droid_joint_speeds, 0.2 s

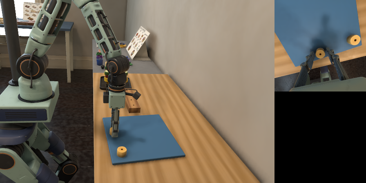R joints 1 21 -29 127 17 36 -41, 367 -167 40, 0 0 -100, 0 -100 0, 50. Torso joints 344. Base. Camera 278 -940 578, 20 89 -42, 98 -17 9

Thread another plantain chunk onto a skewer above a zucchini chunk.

[0.00, 0.00, 0.00, 0.00, 0.00, 0.00, 0.00, 0.79, 0.000, 0.000, 0.000, 0.00]
